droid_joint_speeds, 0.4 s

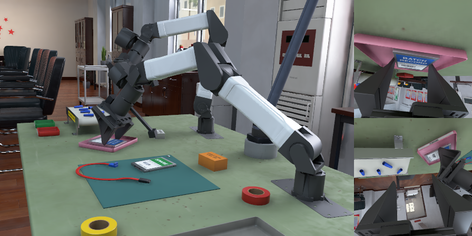R joints -21 -10 113 48 60 -41, 371 -353 146, 57 32 -76, -47 88 2, 75. L joints 54 58 48 37 99 8, 433 -180 19, 48 -39 -79, 67 74 4, 69. Camera 567 893 309, -30 -93 -19, -95 30 4

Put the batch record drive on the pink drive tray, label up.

[0.00, 0.00, 0.00, 0.00, 0.00, 0.00, 0.00, 0.00, 0.00, 0.00, -0.01, 0.00, 0.00, 0.00]
